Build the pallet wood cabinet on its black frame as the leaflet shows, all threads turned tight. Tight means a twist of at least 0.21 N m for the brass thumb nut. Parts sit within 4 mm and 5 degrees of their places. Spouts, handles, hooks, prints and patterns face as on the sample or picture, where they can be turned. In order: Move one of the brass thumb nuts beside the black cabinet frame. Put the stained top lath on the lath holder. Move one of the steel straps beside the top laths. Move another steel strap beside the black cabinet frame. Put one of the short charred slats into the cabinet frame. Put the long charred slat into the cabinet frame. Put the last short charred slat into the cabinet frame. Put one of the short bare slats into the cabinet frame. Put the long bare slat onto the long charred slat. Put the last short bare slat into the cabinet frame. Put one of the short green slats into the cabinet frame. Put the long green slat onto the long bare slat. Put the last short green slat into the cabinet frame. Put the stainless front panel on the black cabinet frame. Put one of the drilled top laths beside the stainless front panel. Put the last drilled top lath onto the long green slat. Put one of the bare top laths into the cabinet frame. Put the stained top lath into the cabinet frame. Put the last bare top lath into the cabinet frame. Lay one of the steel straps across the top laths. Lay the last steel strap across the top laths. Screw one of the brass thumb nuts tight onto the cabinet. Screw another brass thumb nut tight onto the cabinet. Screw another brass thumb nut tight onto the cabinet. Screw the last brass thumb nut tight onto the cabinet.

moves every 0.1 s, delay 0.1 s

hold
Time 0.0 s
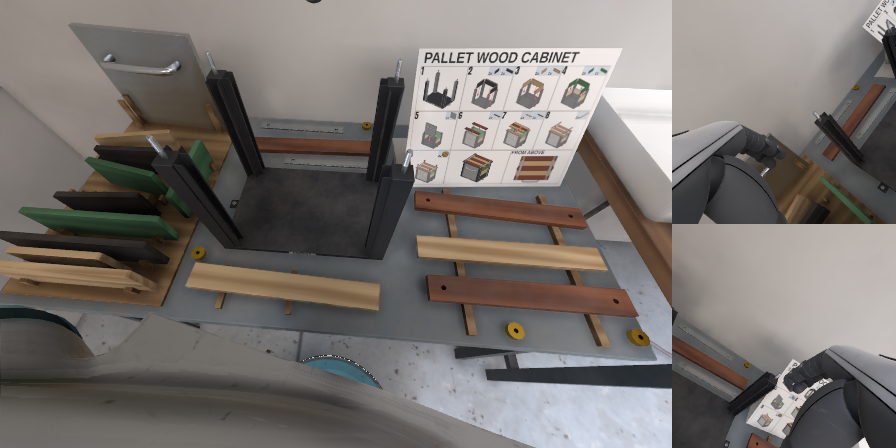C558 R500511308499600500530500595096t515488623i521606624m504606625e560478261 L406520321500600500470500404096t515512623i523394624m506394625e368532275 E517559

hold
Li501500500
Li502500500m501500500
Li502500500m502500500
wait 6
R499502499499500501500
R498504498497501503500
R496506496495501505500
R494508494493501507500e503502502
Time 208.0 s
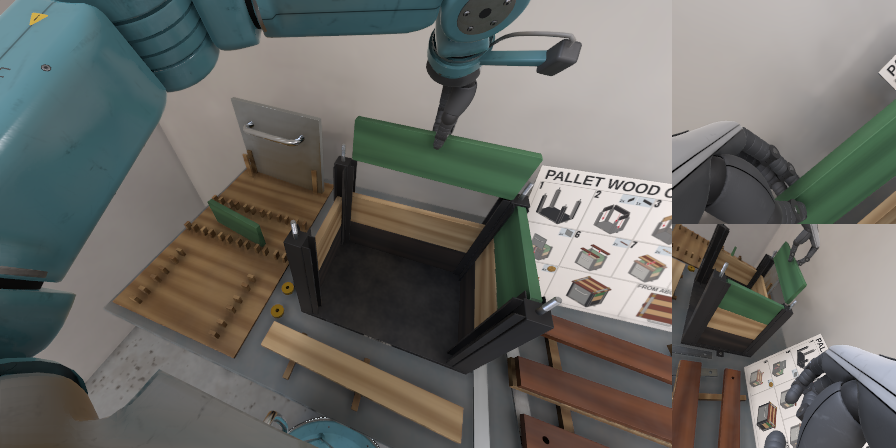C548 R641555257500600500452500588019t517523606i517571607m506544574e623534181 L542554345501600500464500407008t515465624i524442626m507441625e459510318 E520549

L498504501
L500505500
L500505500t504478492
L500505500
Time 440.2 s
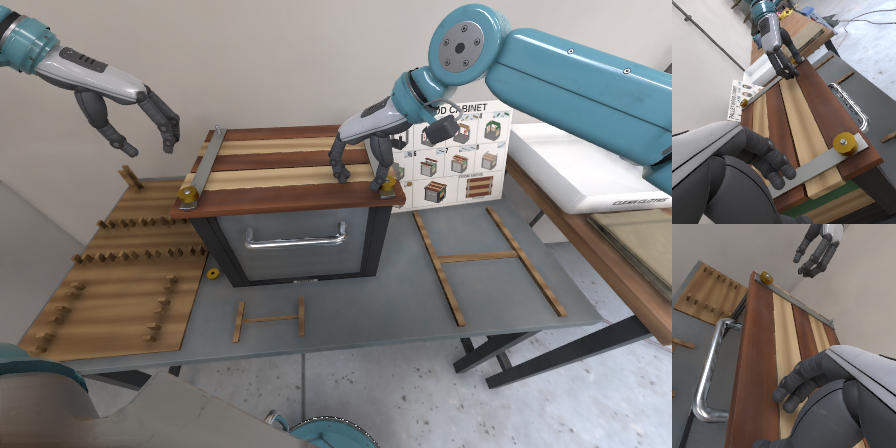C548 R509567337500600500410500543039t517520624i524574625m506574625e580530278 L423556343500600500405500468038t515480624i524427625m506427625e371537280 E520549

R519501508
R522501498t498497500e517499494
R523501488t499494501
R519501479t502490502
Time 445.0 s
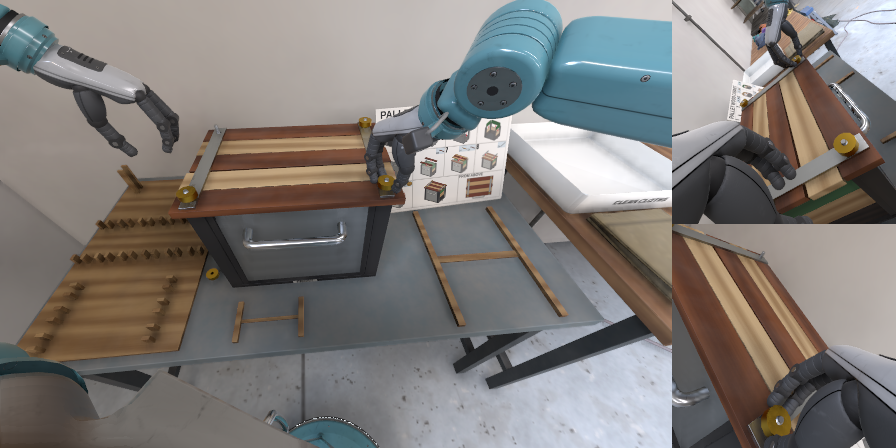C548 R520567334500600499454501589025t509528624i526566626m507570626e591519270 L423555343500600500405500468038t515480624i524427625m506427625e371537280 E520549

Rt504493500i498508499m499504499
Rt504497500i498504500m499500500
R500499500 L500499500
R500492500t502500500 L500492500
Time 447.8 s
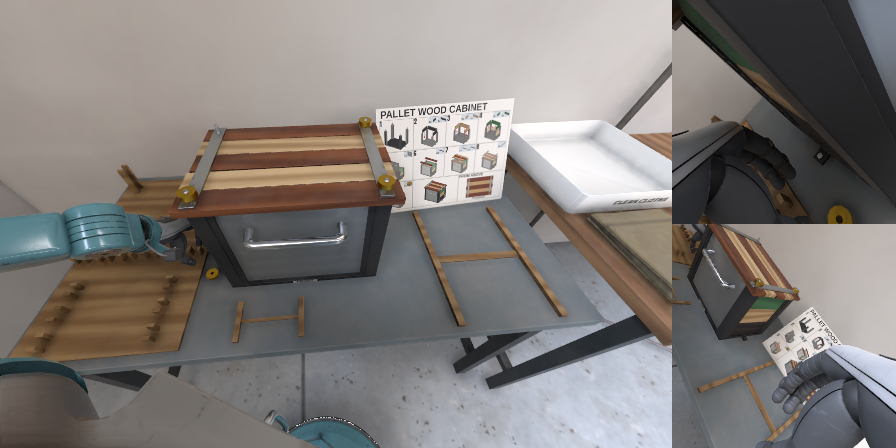C548 R611546273500600500452500588039t515520624i524574625m506574626e626533191 L419621334500600499496499400038t515480624i524427625m506427625e367542267 E520549

R534515478 L503523497500494500500
R523517485 L501513499
R512517492 L500505499500499499500
R505511497 L500501500
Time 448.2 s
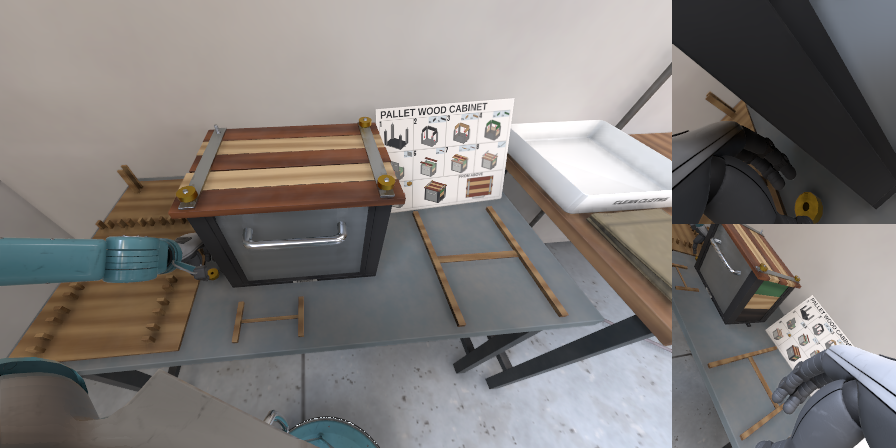C548 R626552263500600500452500588039t515520624i524574625m506574626e624536183 L421631332500600500507500400038t515480624i524427625m506427625e369543277 E520549

R501504500
hold
hold
hold
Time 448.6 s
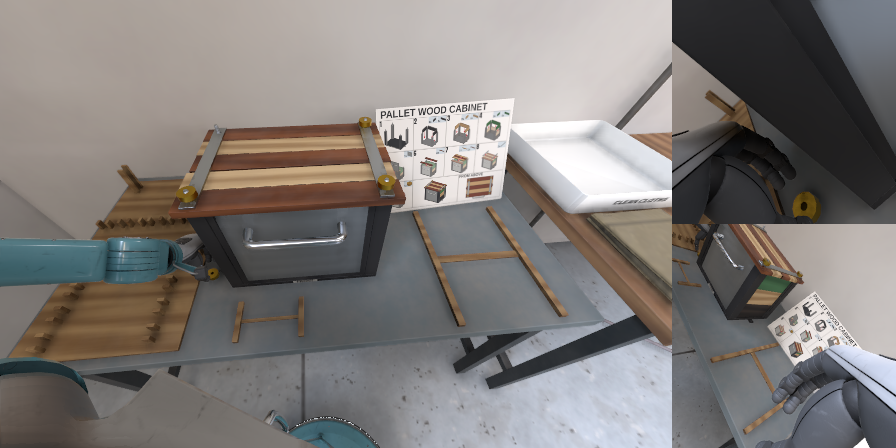C548 R627554262501600500452501588039t515520624i524574625m506574626e624537182 L421631332500600500508500400038t515480624i524427625m506427625e369543277 E520549

L499505500
L498510499
L498512499
L500511500
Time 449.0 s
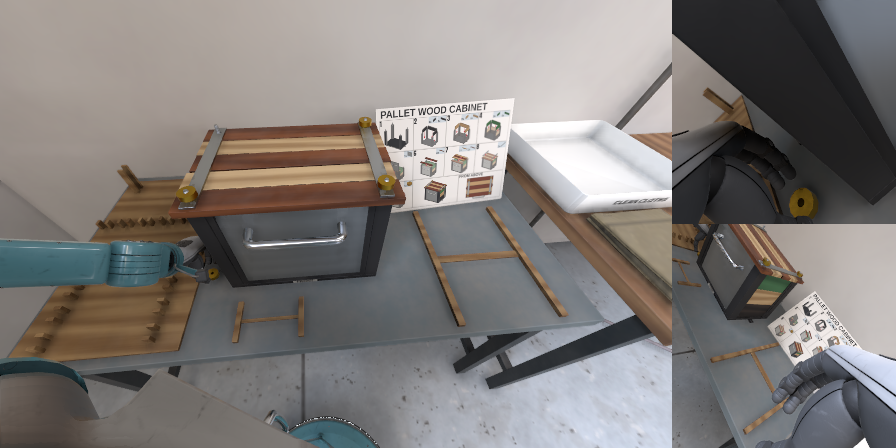C548 R627554262501600500452501588039t515520624i524574625m506574626e624537182 L421634332500600500508500400038t515480624i524427625m506427625e370543278 E520549

L500510500
L500508500
L500505500
hold
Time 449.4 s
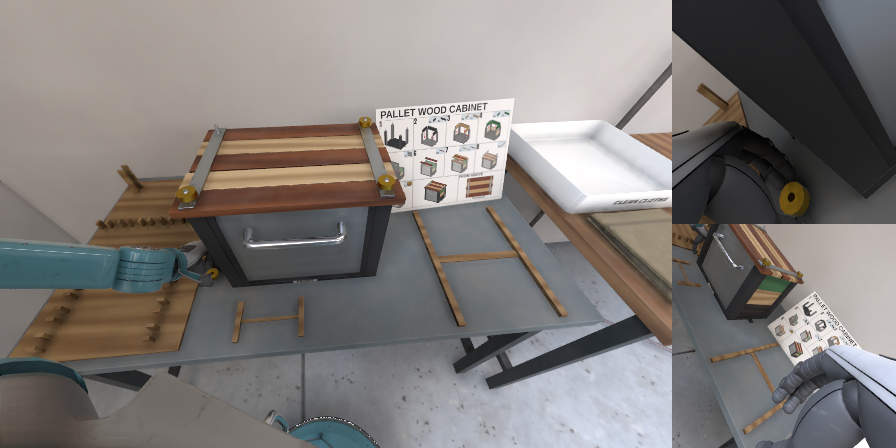C548 R627554262501600500452501588039t515520624i524574625m506574626e624537182 L421638332500600500508500400038t515480624i524427625m506427625e371544281 E520549

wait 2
Lt500496500i500505500m500504500
hold
Lt500496500i500505500m500504500
Lt500497500i500505500m500504500
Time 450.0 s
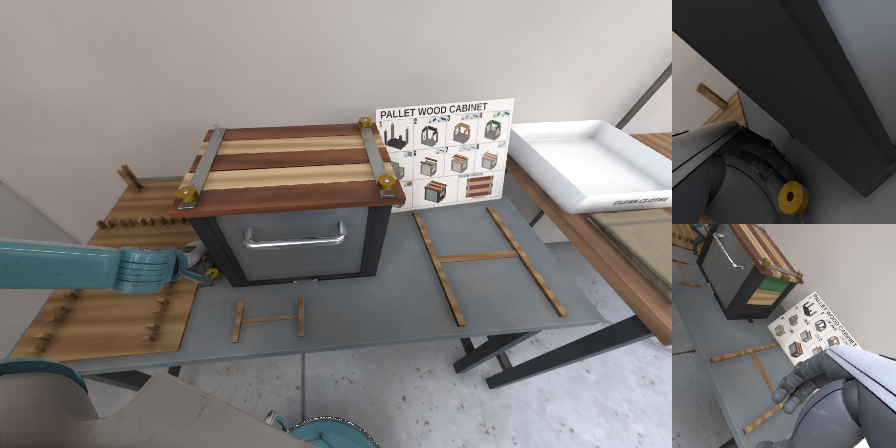C548 R627554262501600500452501588039t515520624i524574625m506574626e624537182 L421638332500600500508500400032t515477624i524431625m506430625e371544281 E520549

Lt500497500i500505500m500504500
Lt500497500i500505500m500504500
Lt500496500i500505500m500504500
Lt500501500i500500499m500505500
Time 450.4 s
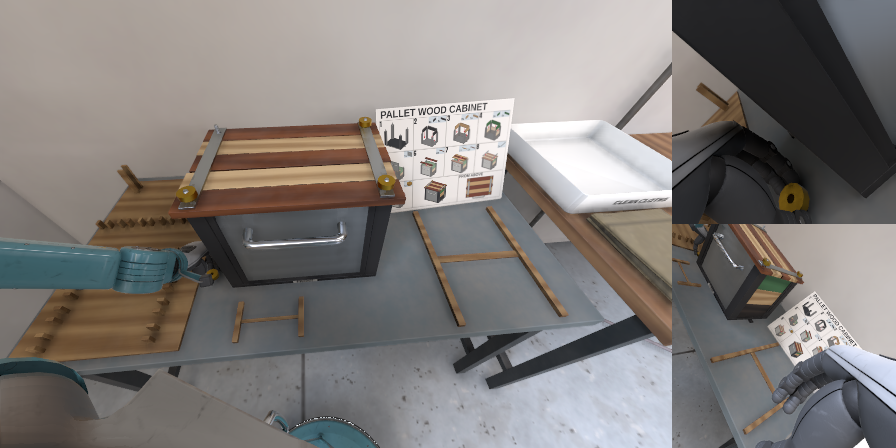C548 R627554262501600500452501588039t515520624i524574625m506574626e624537182 L421638332500600500508500400024t516474624i524436626m506434625e371544281 E520549

Lt500497499i499502499m500501499
Lt500491498i499504499m500502499
Lt501487497i499506499m500503498
Lt501491498i500504499m500503499
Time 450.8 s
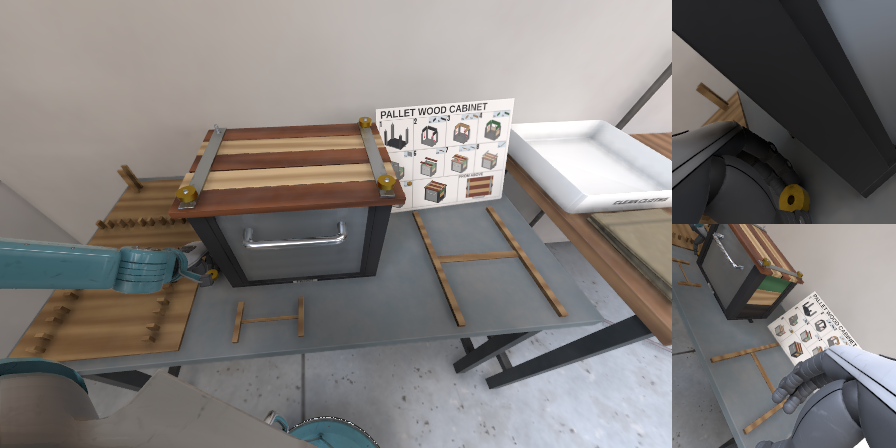C548 R627554262501600500452501588039t515520624i524574625m506574626e624537182 L421638332500600500508500400023t515474624i524437625m506435625e371544281 E520549

L500496500t501491498i499505499m500504499
L500488500
L496477501
L489466501500501501500t501490498i499506498
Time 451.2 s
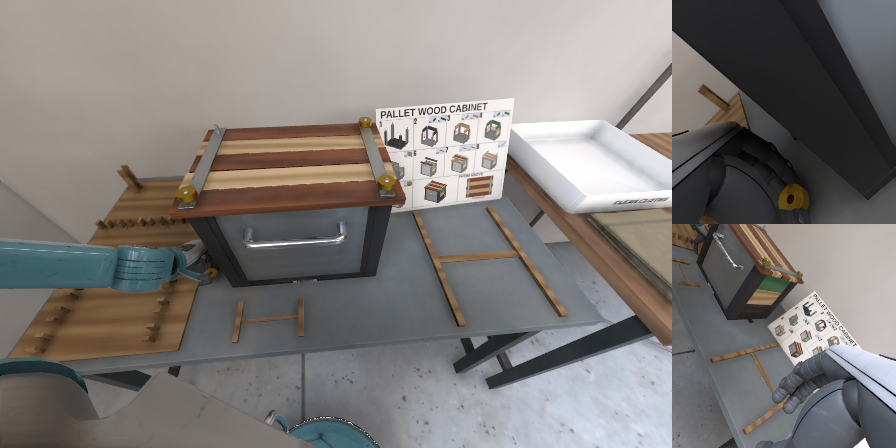C548 R627554262501600500452501588039t515520624i524574625m506574626e624537182 L421636332500600500508500400022t515473624i524437626m506435625e371544279 E520549

L482458502t501489498m500505498
L477453503500502500500t501488497i499507498
L476451506t501487497m500506498
L478450509500500500500
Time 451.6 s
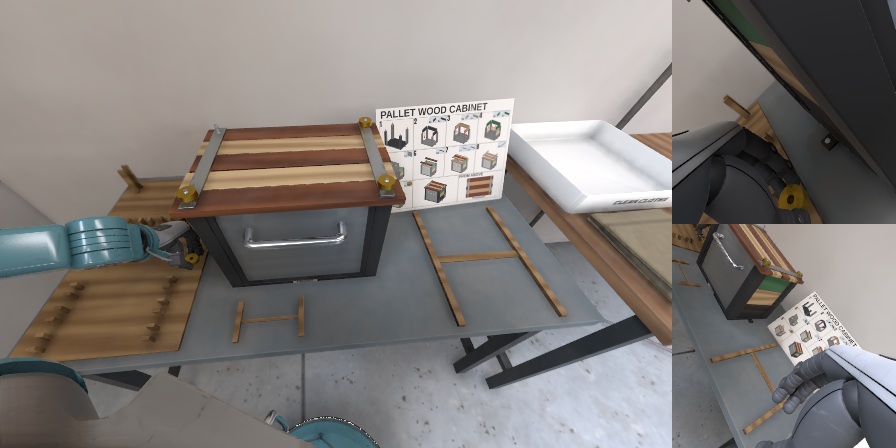C548 R627554262501600500452501588039t515520624i524574625m506574626e624537182 L414619333500600500506500400021t515473624i524438625m507436625e366540263 E520549

L483449512500497500500
L491449517500494500500
L499450522500492500500
L507452526500490500500
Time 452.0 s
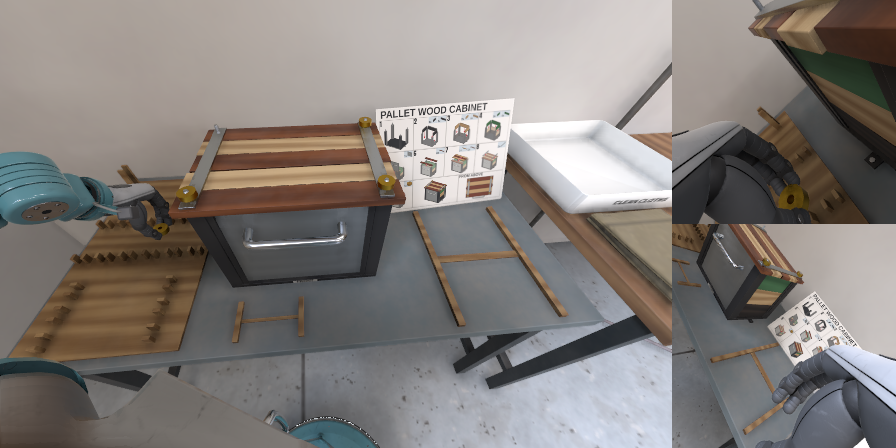C548 R627554262501600500452501588039t515520624i524574625m506574626e624537182 L407597338500600500510500401021t515473624i524438625m507436625e365537256 E520549

L512454529500489500500
L514455531500488500500
L517457533500489500500
L519460534500490501500
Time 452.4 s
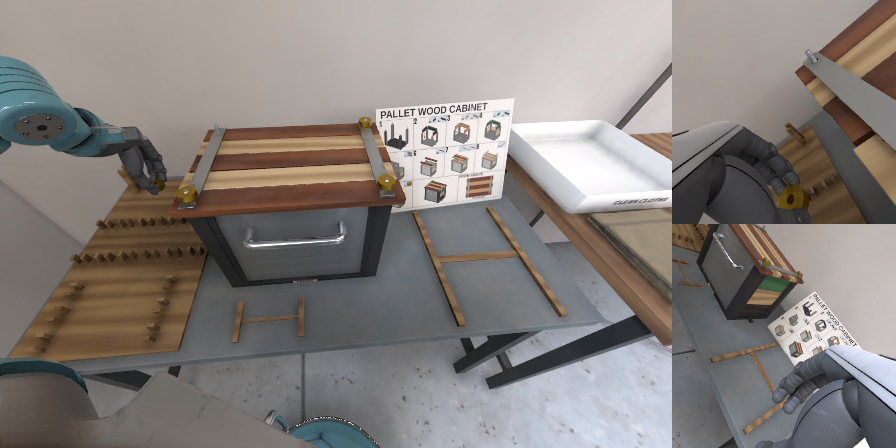C548 R627554262501600500452501588039t515520624i524574625m506574626e624537182 L411576350500600500526500403021t515473624i524437625m507436625e368537272 E520549

L521462535501491501500
L523465536501491500500e529492550
L525472536500491500500e533488546
L527480536500490501500
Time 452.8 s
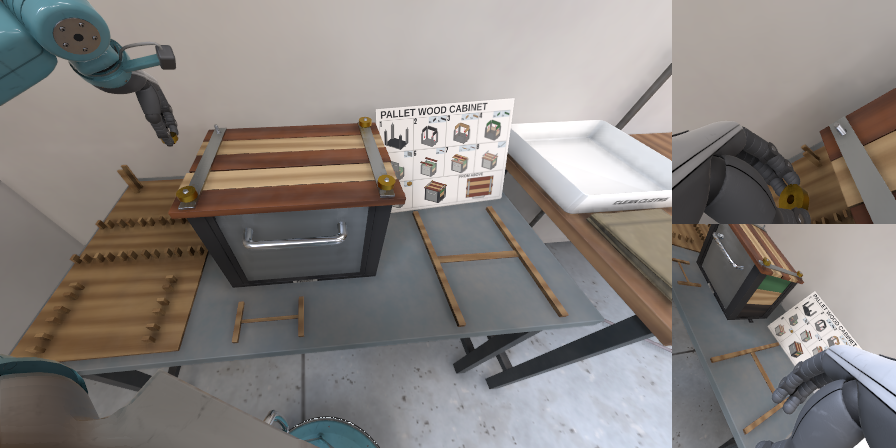C548 R627554262501600500452501588039t515520624i524574625m506574626e624537182 L420560365501600500539500408021t515473624i524437625m507436625e379535295 E520549

L527492532501490501500
L526505527501490500500
L519513519501492500500
L511517510500495500500
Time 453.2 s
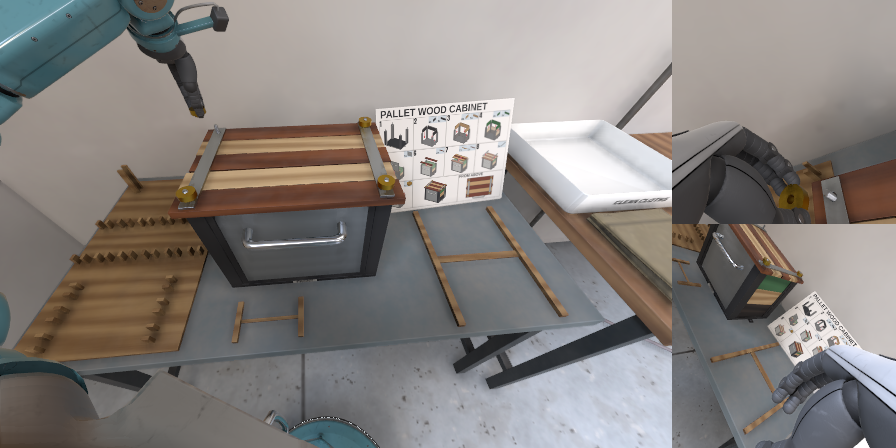C548 R627554262501600500452501588039t515520624i524574625m506574626e624537182 L431555379500600500552500415021t515473624i524437625m507436625e394532310 E520549

L504515504
L501508501
L500502500501500500500
hold
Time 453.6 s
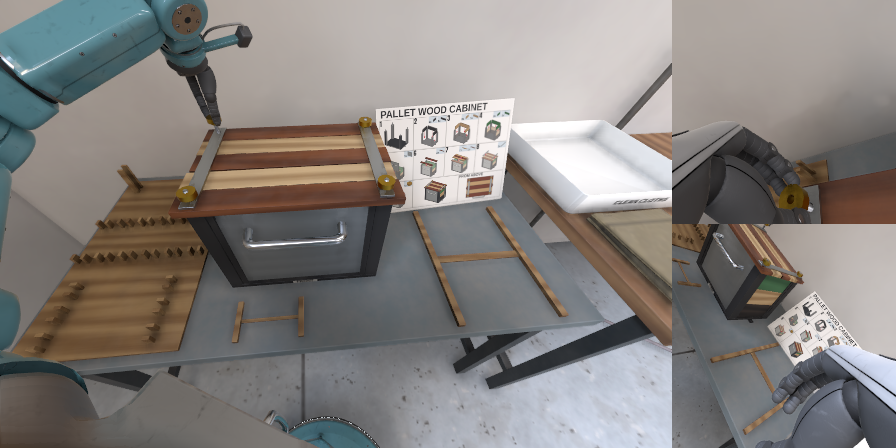C548 R627554262501600500452501588039t515520624i524574625m506574626e624537182 L434561382500600500556500417021t515473624i524438625m507436625e397533313 E520549

hold
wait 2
L499500501
L498502502
L499504501
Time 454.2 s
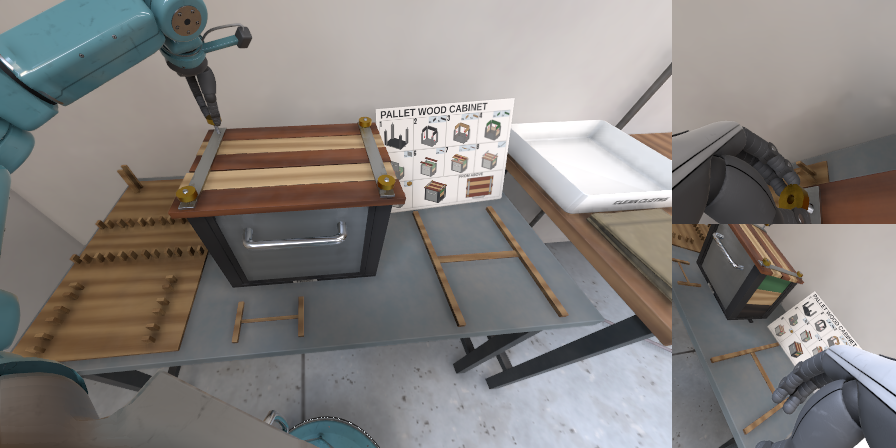C548 R627554262501600500452501588039t515520624i524574625m506574626e624537182 L434561382500600500556500417021t515473624i524438625m507436625e397534313 E520549

L500505500
L500505500
L500504500
hold
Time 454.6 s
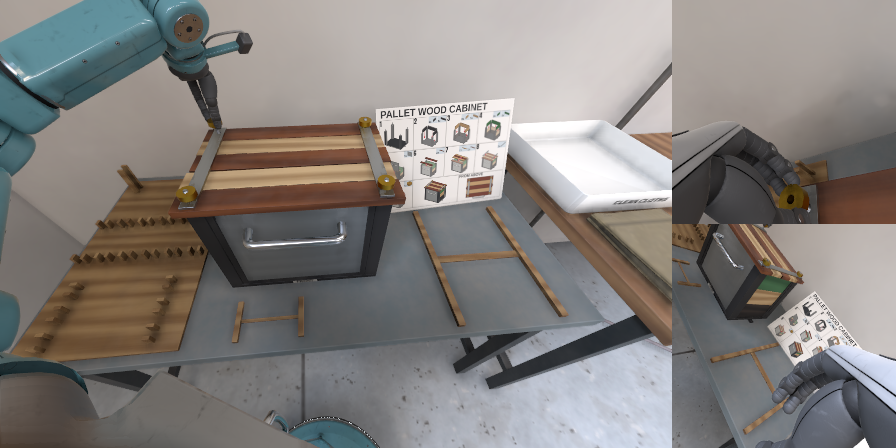C548 R627554262501600500452501588039t515520624i524574625m506574626e624537182 L434563382500600500556500417021t515473624i524438625m507436625e397534312 E520549

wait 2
L500501500
L500503500
L500504500
L500503500
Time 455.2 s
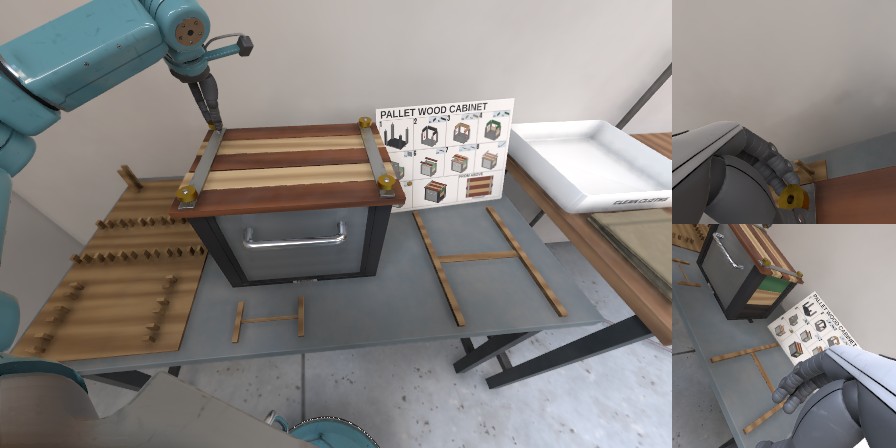C548 R627554262501600500452501588039t515520624i524574625m506574626e624537182 L434564382500600500556500417021t515473624i524438625m507436625e397535312 E520549

L500502500
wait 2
Lt501494499i500503499m499503499
L499500501t501500500i500500501m500501500
L498501502t500501500i500499500m500499500
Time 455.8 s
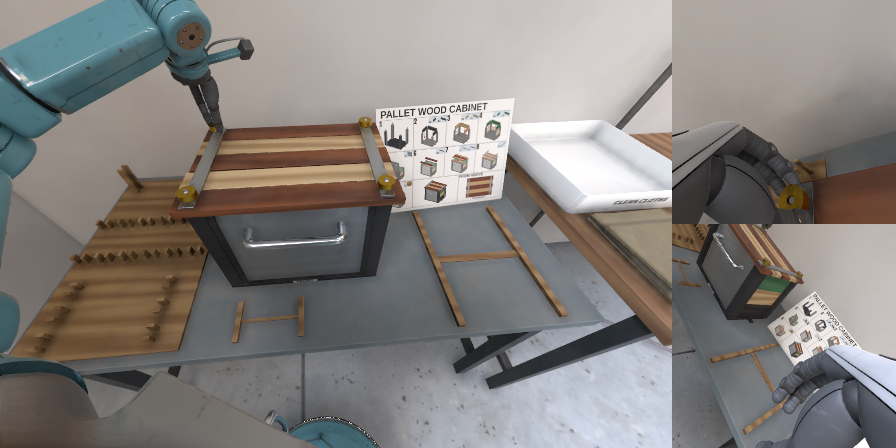C548 R627554262501600500452501588039t515520624i524574625m506574626e624537182 L434565382500600500556500417022t515474624i524438625m506436625e396535312 E520549

L498501503t500501500i500498500m501498500
L497502504t500501500i500497500m500497500
L495503504t500501500i500496500m500496500
L488503503t500505499i500490500m500492500
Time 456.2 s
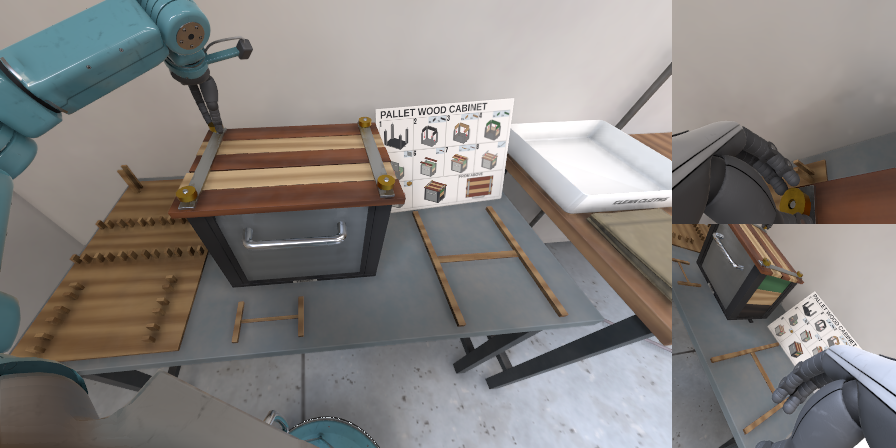C548 R627554262501600500452501588039t515520624i524574625m506574626e624537182 L433565383500600500556500417030t515479625i524435626m507433625e396535312 E520549

L481502503m500493500
R499500500 L479502509
L483501516t499495499
L494501521t500491500
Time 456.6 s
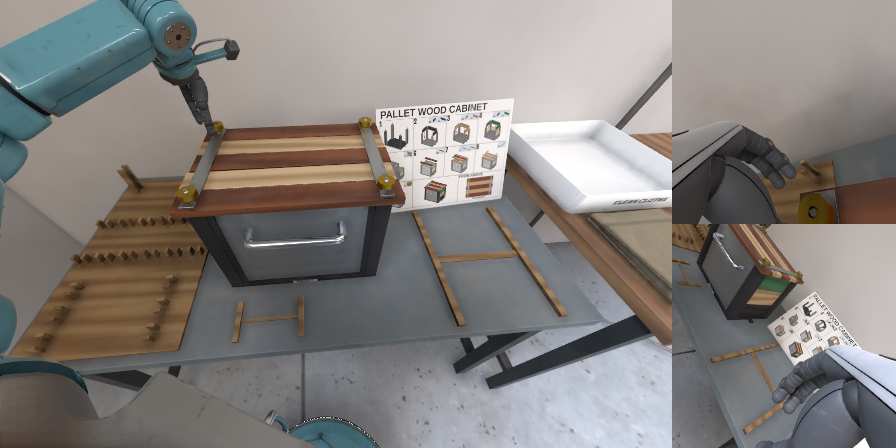C548 R627554262501600500452501588039t515520624i524574625m506574626e624537182 L426566386500600500556500417049t513490624i524426626m507426625e394536311 E520549

L505500521t504490500e515495511
L515500514t506492500
L521500504t507496500
L521501492t506501501
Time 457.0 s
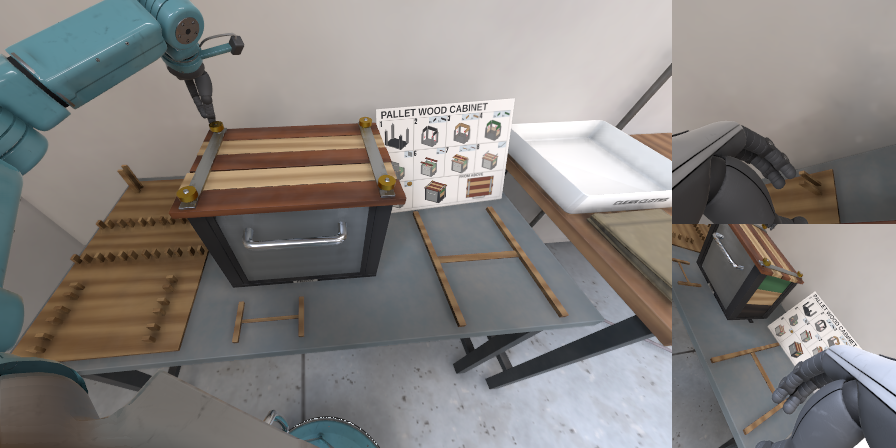C548 R627554262501600500452501588039t515520624i524574625m506574626e624537181 L429566392500600500556500417035t512476623i524426626m507426625e399535314 E520549

L517501483t505505501
L507501479t502509502
L496500479t498510501
L486500487t495509501
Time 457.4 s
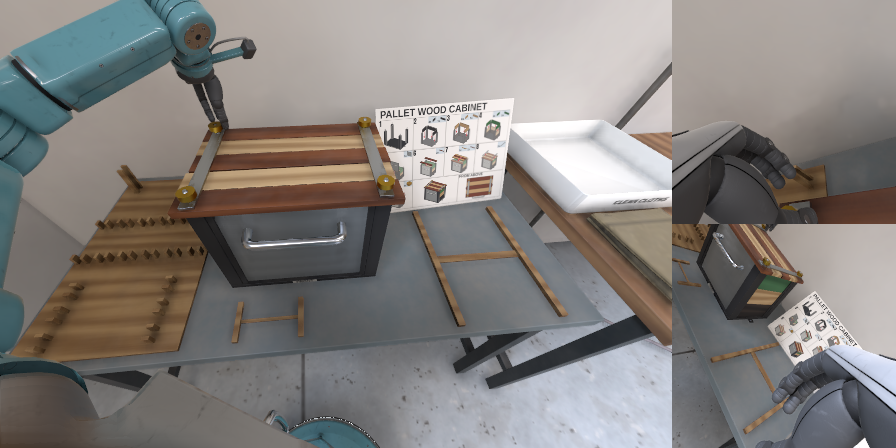C548 R627555262501600500452501588039t515520624i524574625m506574626e624537181 L434566386500600501556500417037t522478624i524426626m507426625e399535314 E520549

L479501496t493506500
L479501507t493501500
L484501516t494495500
L494501521t497491500
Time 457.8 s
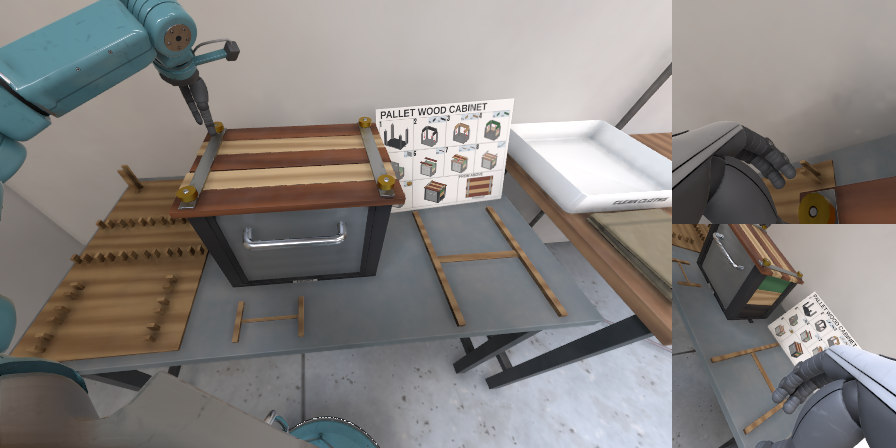C548 R627554262501600500452501588039t515520624i524574625m506574626e624537182 L427566386500600500556500417051t514492625i524426626m507426625e394536311 E520549

L504500521t501489500
L515500514t505490499
L521500505t507494500
L521500493t508500500e506497504
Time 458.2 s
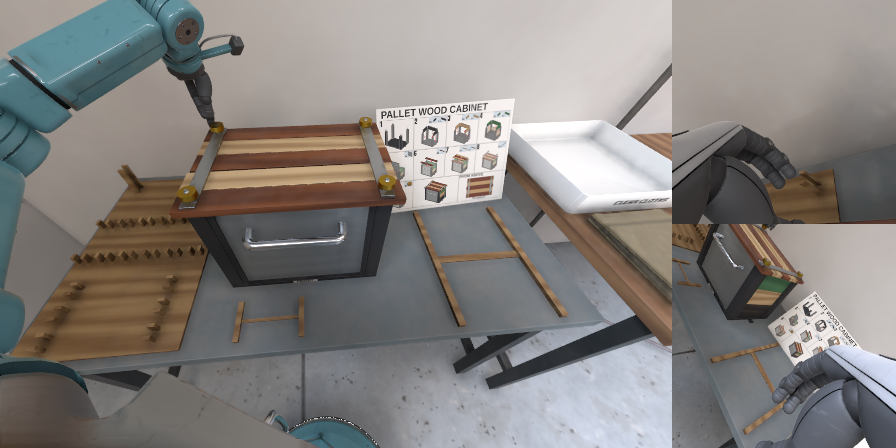C548 R627554262501600500452501588039t515520624i524574625m506574626e624537181 L429566392500600500556500417035t510476623i524426626m507426625e399535314 E520549

L517501483t507505501e498497499
L508501478t504510501
L497501479t498512502
L486501487t495511501
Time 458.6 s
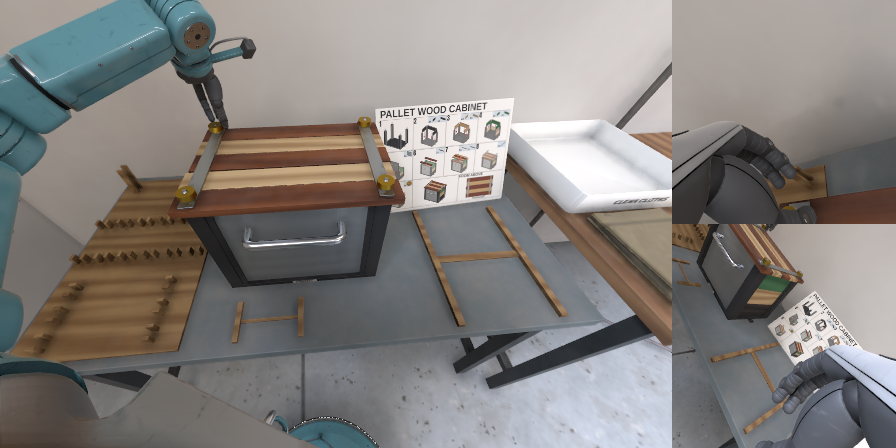C548 R627555262501600500452501588039t515520624i524574625m506574626e624537181 L434566386500600501556500417036t522477624i524426626m507426625e398535314 E520549

L479501496t493507501
L479501507t493502500
L484501516t494496500
L493500521t497491500
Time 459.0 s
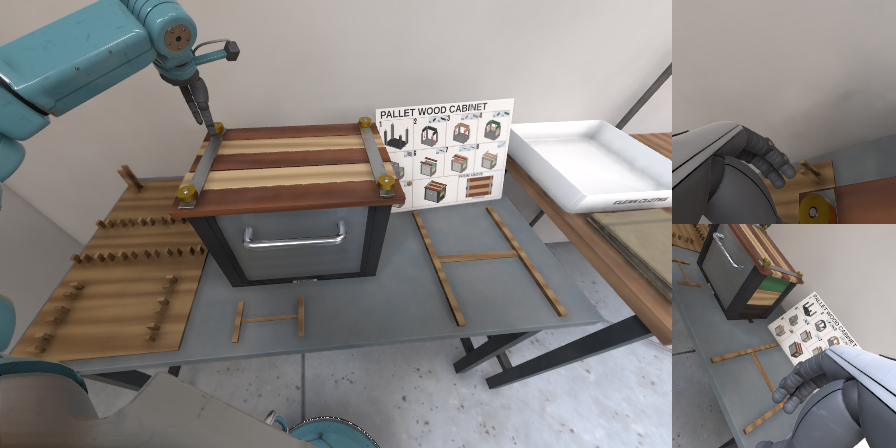C548 R627554262501600500452501588039t515520624i524574625m506574626e624537182 L427566386500600500556500417052t514493625i524426626m507426625e394535311 E520549

L504500521t501489500
L515500514t505490500
L522500504t507493500
L522501493t508499500
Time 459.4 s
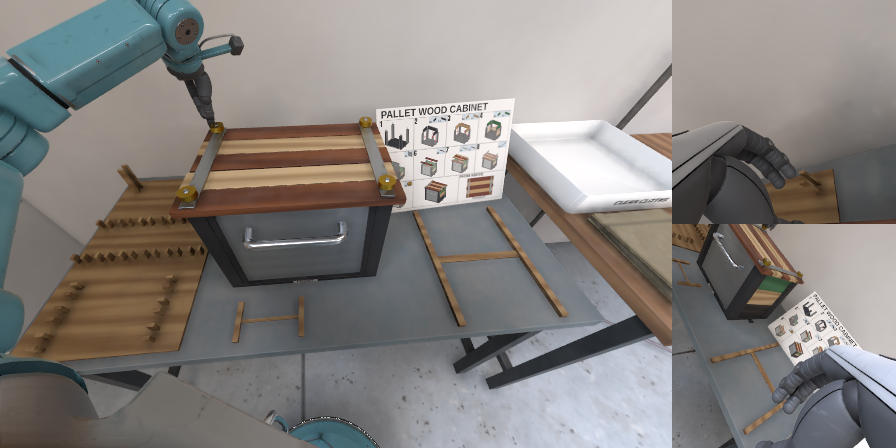C548 R627554262501600500452501588039t515520624i524574625m506574626e624537181 L429566392500600500556500417036t510477624i524426626m507426625e399535314 E520549

L517501484t507505501
L507501479t504510501
L496501478t499512501
L486501486t496511501
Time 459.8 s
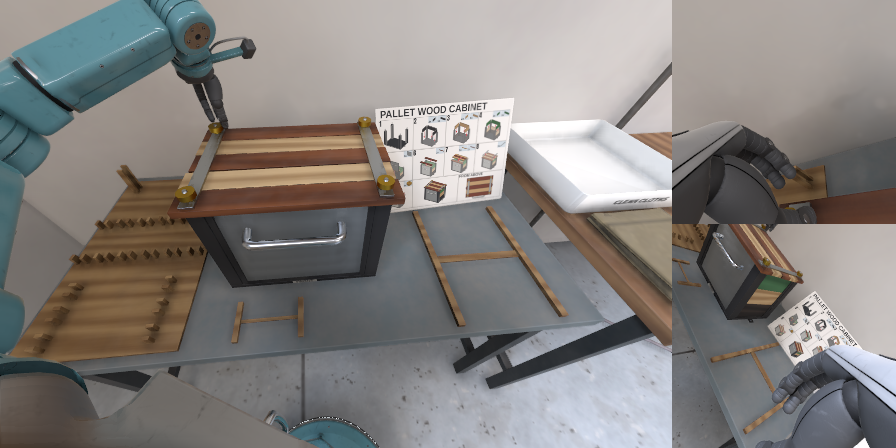C548 R627554262501600500452501588039t515520624i524574625m506574626e624537181 L434566386500600501556500417036t522477624i524426626m507426625e399536314 E520549

L479501496t493507501
L480501507t492501500e493497494
L484501516t493496500
L493500521t496491500
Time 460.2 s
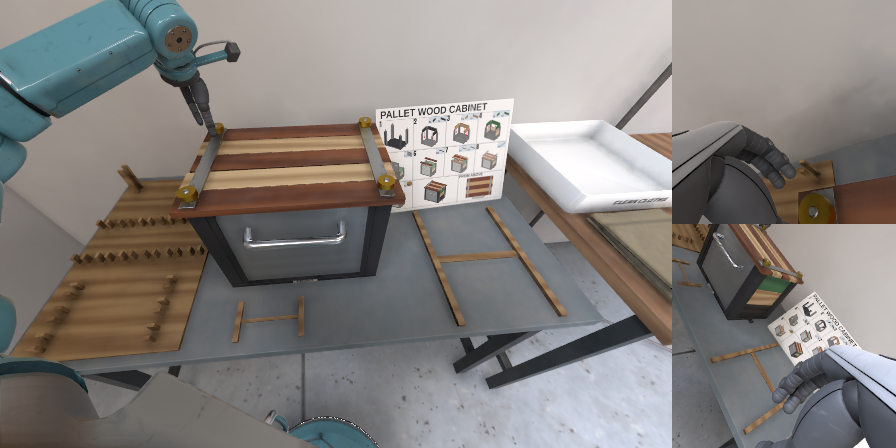C548 R627555262501600500452501588039t515520624i524574625m506574626e624537182 L427567386500600500556500417051t514492624i524426626m507426625e394536311 E520549

L504501521t501489500
L515500514t505490500
L521500505t507494500
L521500493t508499500
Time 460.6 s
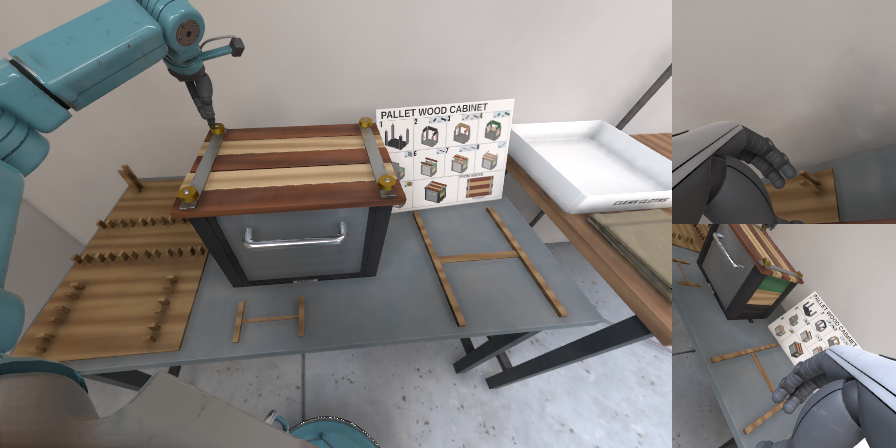C548 R627555262501600500452501588039t515520624i524574625m506574626e624537181 L429567392500600500556500417036t509477624i524426626m507426625e399535314 E520549

L517501483t507504501
L508502478t504509501
L497502479t499513502
L486501487t496512501
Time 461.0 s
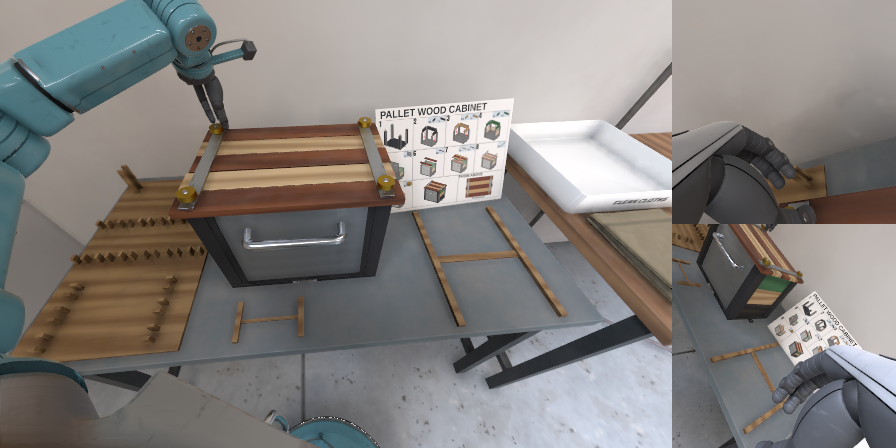C548 R627555262501600500452501588039t515520624i524574625m506574626e624537181 L434567386500600501556500417035t522476624i524426626m507426625e399536314 E520549

L479500496t493508501
L479500507t493502500
L483501516t493496500
L493501521t496491499
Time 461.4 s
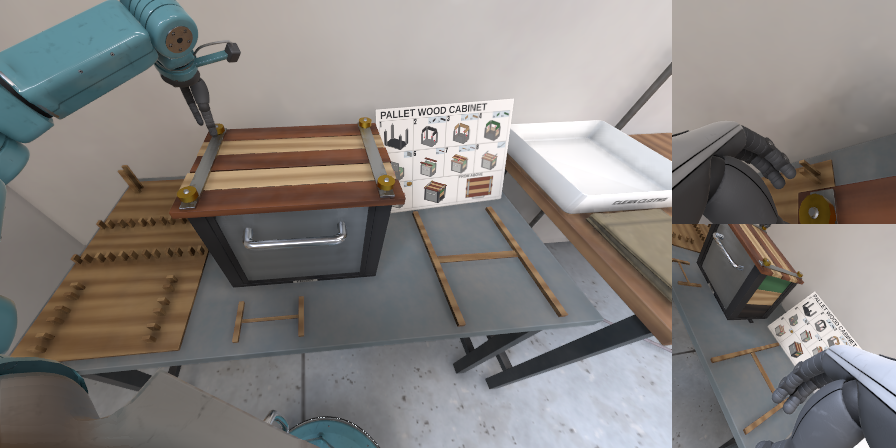C548 R627555262501600500452501588039t515520624i524574625m506574626e624537182 L427567386500600500556500417053t514494625i524426626m507426625e394536311 E520549

L503500521t500486500
L515500514t505489500e516495512
L522500505t508492500
L523500493t510498501
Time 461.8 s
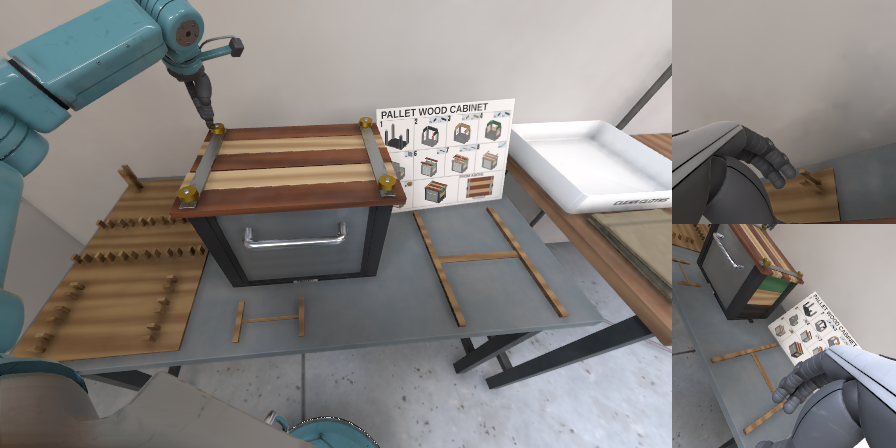C548 R627554262501600500452501588039t515520624i524574625m506574626e624537181 L428567392500600500556500417036t508477623i524426626m507426625e399535314 E520549

L518501484t508504501
L507501479t505510502
L497501478t501515502
L488502483t495520503
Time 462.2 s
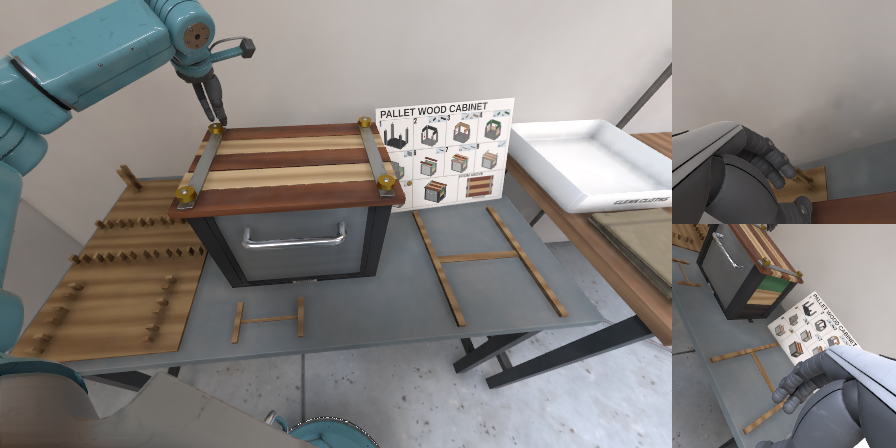C548 R627554262501600500452501588039t515520624i524574625m506574626e624537181 L433566386500600501556501417028t524468622i524426626m507426625e399535313 E520549

L479502492t492519502
L477502503t487520502
L478502511t483518502
L486503516t477511501
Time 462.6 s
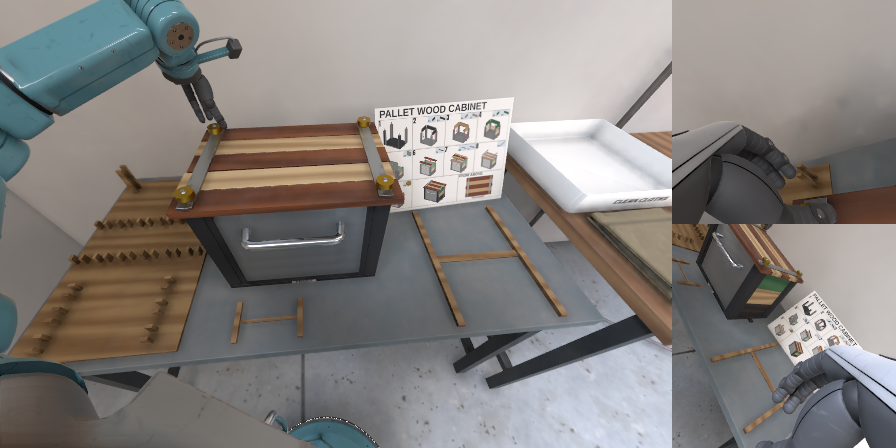C548 R627555262501600500452501588039t515520624i524574625m506574626e623537181 L428566387501600501557500418047t537487623i524426626m507426625e394535311 E520549

L495503517t474502501
L505503511t474492501
L512502503t477485500
L513502492t479481499e502498501
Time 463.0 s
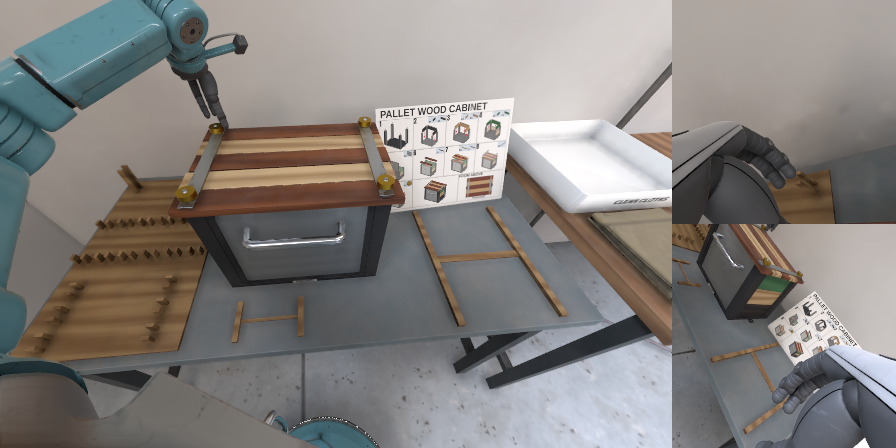C548 R627554262501600500452501588039t515520624i524574625m506574626e623537182 L430566393501600500557500418059t521500624i524426626m507426625e400535315 E520549

L512502482t481480497e494498496
L505502475t485484497
L499502473t487492497
L494502479t486502499
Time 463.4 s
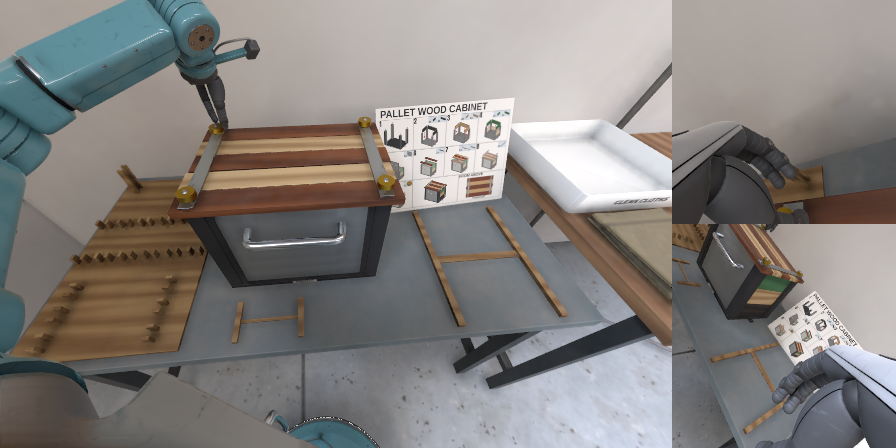C548 R627555262501600499452501588039t515520624i524574625m506574626e623537181 L435566386501600501557501418029t515470622i524426626m507426625e399535314 E520549

R499498498500500500500 L492501486t484510500
Lt492505500
Lt509505502
Lt513503502
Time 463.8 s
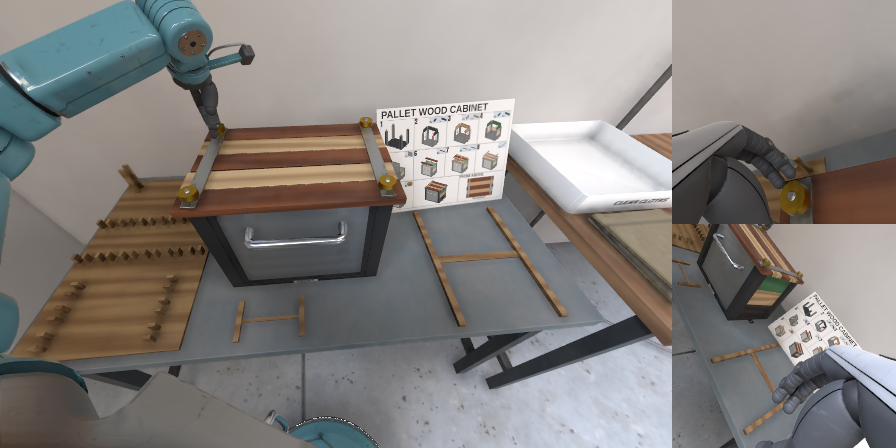C548 R627554262501600499452501588039t515520624i524574625m506574626e624537182 L434567382500600500557500418038t501478622i524426626m507426625e396536312 E520549

R499500499 Lt512502502
hold
hold
Lt501500500
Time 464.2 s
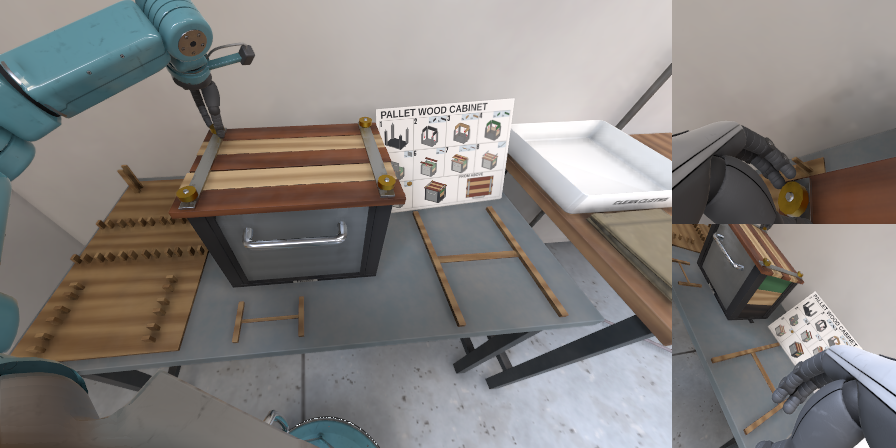C548 R627555262501600499452501588039t515520624i524574625m506574626e624537182 L434567382500600500556500417040t515481625i524426626m507426625e396536312 E520549

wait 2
Lt500497500i500504500m500503500
Lt500494500i500506500m500505500
Li500507500m500505500
Lt500494500i500507500m500505500
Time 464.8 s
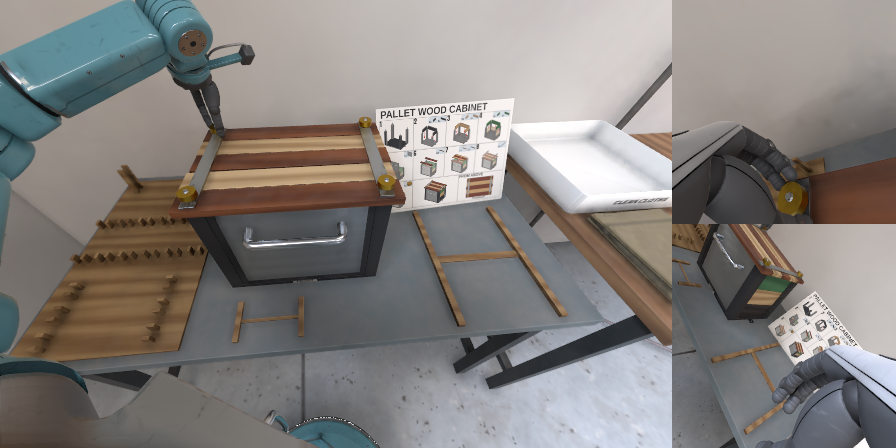C548 R627555262501600499452501588039t515520624i524574625m506574626e624537182 L434567382500600500556500417032t515477625i524430626m507429625e396536312 E520549

Lt500495500i500507500m500505500
Lt500495500i500507500m500505500
Lt500500499i500502500m500505500
Lt500493498i499505498m500503499
Lt502480494i498511496m499507496
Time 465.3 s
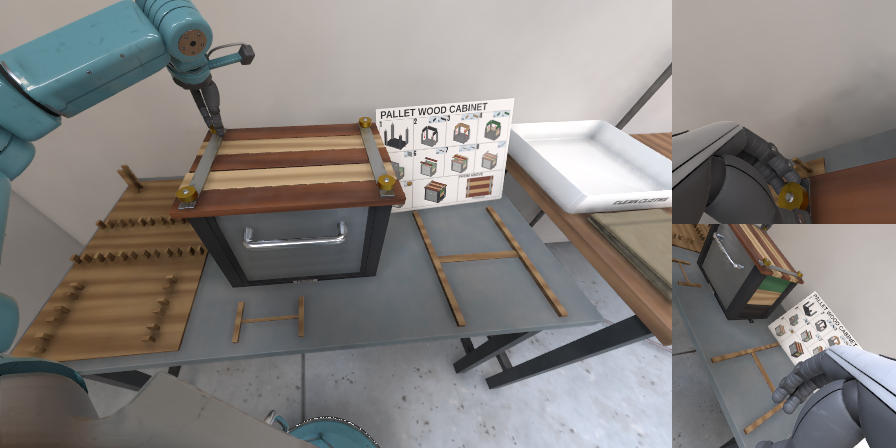C548 R627554262501600499452501588039t515520624i524574625m506574626e624537182 L434567382500600500556500417024t515474625i525436626m507435626e396536312 E520549

Lt503469489i497516494m499512494
L500500500500501500500t503467487i497518494m499514494
L500499500500511500500
L499499500500523500500
L499500500500530500500i497518493
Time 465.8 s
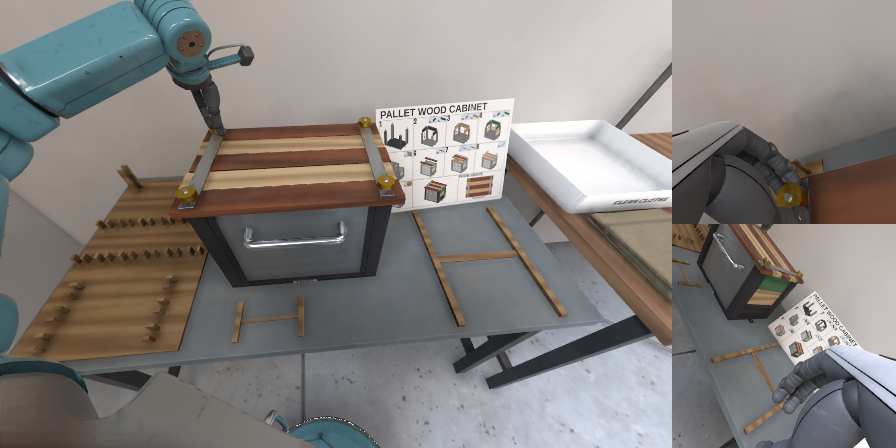C548 R627555262501600499452501588039t515520624i524574625m506574626e624537182 L434567382500600500551500414020t517471624i524437626m506436625e395536311 E520549

L500500500500531500500t499468487
L502499500500531500500
L503499500500530500500i496521492m500509495
L502499500500523500500
